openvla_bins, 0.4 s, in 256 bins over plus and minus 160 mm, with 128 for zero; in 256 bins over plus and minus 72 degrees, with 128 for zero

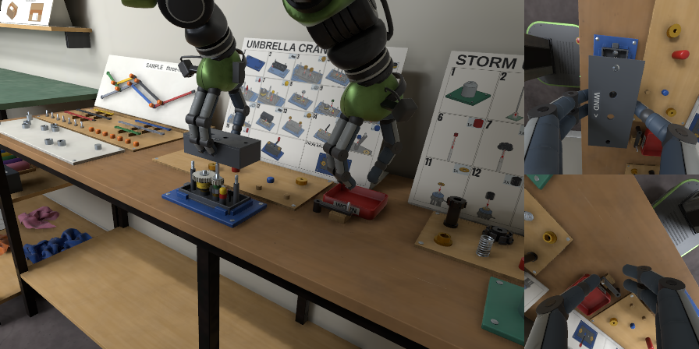R 148 1 538, -5 93 37, -94 9 -34, 31, tips 0 -25 145, 12 23 146, -12 23 146. L -71 -59 614, -5 93 37, 57 -27 77, 52, tips 0 35 145, 12 -34 147, -12 -34 147. Base. Camera 302, 5 -93 -37

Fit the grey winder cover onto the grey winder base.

128 128 128 128 128 128 63 128 128 128 128 128 128 128 128 128 119 132 137 128 128 128 76 128 128 128 128 128 128 128 128 128 128 128 128
